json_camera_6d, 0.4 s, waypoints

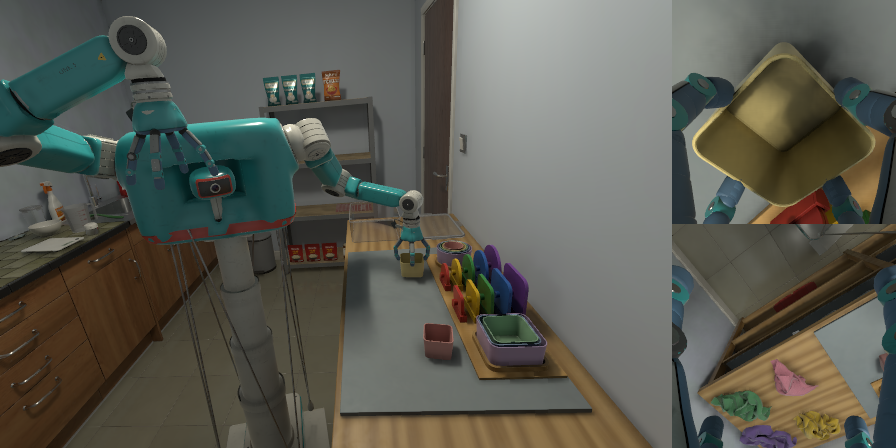R -298 -91 614, 9 94 34, 99 -13 11, 126, tips 0 -73 123, 72 0 123, 0 72 123, -72 0 123. L 280 123 1235, 9 94 34, 17 -35 92, 81, tips 0 47 123, 47 0 123, 0 -47 123, -46 0 123. Base. Camera 1485, -9 -94 -34
{"right": {"position": [-0.298, -0.091, 0.614], "rotation": [-0.148, -0.328, 0.933, 0.985, -0.131, 0.110], "gripper": 0.126, "thumb": [0.000, -0.073, 0.123], "index": [0.072, 0.000, 0.123], "middle": [0.000, 0.072, 0.123], "ring": [-0.072, 0.000, 0.123]}, "left": {"position": [0.280, 0.123, 1.235], "rotation": [-0.981, 0.021, 0.191, 0.172, -0.351, 0.920], "gripper": 0.081, "thumb": [0.000, 0.047, 0.123], "index": [0.047, 0.000, 0.123], "middle": [0.000, -0.047, 0.123], "ring": [-0.046, 0.000, 0.123]}, "base": [0.000, 0.000, 0.000]}

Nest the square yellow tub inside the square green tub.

{"right": {"position": [-0.299, -0.090, 0.613], "rotation": [-0.148, -0.327, 0.933, 0.985, -0.131, 0.110], "gripper": 0.126, "thumb": [0.000, -0.073, 0.123], "index": [0.072, 0.000, 0.123], "middle": [0.000, 0.072, 0.123], "ring": [-0.072, 0.000, 0.123]}, "left": {"position": [0.292, 0.078, 1.163], "rotation": [-0.935, -0.041, 0.353, 0.344, -0.351, 0.871], "gripper": 0.066, "thumb": [0.000, 0.037, 0.122], "index": [0.031, 0.000, 0.121], "middle": [0.000, -0.031, 0.121], "ring": [-0.031, 0.000, 0.121]}, "base": [0.000, 0.000, 0.000]}
